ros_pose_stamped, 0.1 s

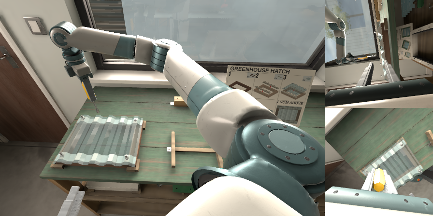R 706 -203 212, -1 0 -100, -100 8 1, 28. L 440 29 68, 67 -74 1, 0 0 -100, 40. Base. Head -45 44. Camera 113 -58 644, 51 -51 -70, -71 -71 0
right_pose: {position: {x: 0.7057, y: -0.2028, z: 0.2116}, orientation: {x: 0.679, y: -0.734, z: -0.005, w: 0.003}}
right_gripper: {position: 0.0280}
left_pose: {position: {x: 0.4403, y: 0.0292, z: 0.0676}, orientation: {x: -0.255, y: 0.657, z: -0.661, w: 0.257}}
left_gripper: {position: 0.0403}
base: {forward: 0.0000, left: 0.0000, turn_left: 0.000}
head: {pan: -0.786, tilt: 0.768}

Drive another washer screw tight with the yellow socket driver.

right_pose: {position: {x: 0.7518, y: -0.1598, z: 0.2112}, orientation: {x: 0.840, y: -0.543, z: 0.000, w: -0.004}}
right_gripper: {position: 0.0000}
left_pose: {position: {x: 0.4403, y: 0.0294, z: 0.0676}, orientation: {x: -0.255, y: 0.657, z: -0.661, w: 0.256}}
base: {forward: -0.0001, left: 0.0000, turn_left: 0.000}
